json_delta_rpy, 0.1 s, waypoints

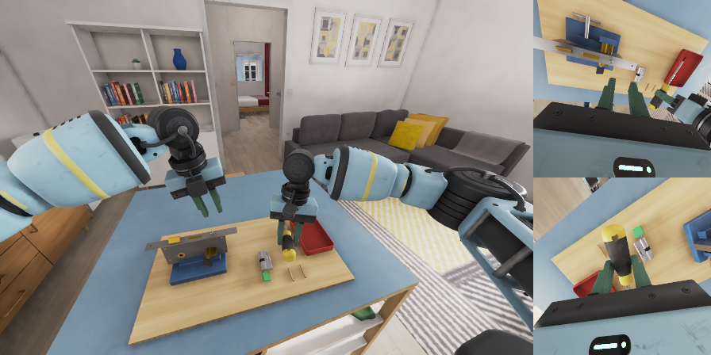R 490 -180 121, -17 15 -97, 36 93 8, 32. L 557 -1 220, 3 -18 -98, 0 -98 18, 24. Base. Camera 195 -27 507, 82 -26 -51, -30 -95 0

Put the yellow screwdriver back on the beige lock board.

{"right": {"position": {"x": -4.0, "y": -9.5, "z": -12.7}, "rotation": {"roll": -3.3, "pitch": -3.6, "yaw": 8.2}, "grip": 0.00}, "left": {"position": {"x": 9.7, "y": 8.9, "z": -14.9}, "rotation": {"roll": 7.5, "pitch": 0.7, "yaw": -1.9}}, "base": {"forward": 0.2, "left": -0.1, "turn_left": 0.0}}
